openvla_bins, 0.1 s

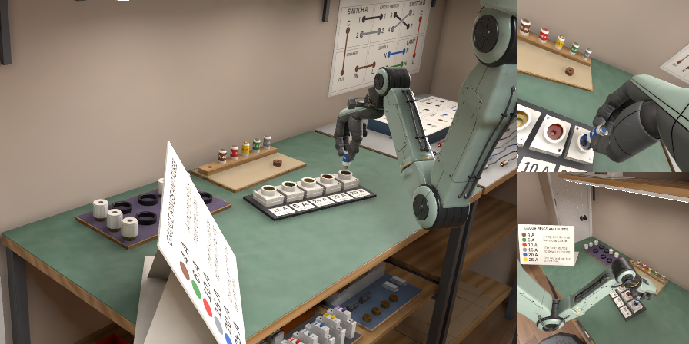R 242 -54 1792, -9 92 38, -36 -39 85, 12, tips 19 40 149, 30 71 150, 8 71 150, -13 52 67. Base. Camera 723, 8 -92 -38

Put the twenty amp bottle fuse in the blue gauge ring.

128 128 128 128 128 128 0 128 126 128 129 130 128 128 129 129 128 128 128 128 128 128
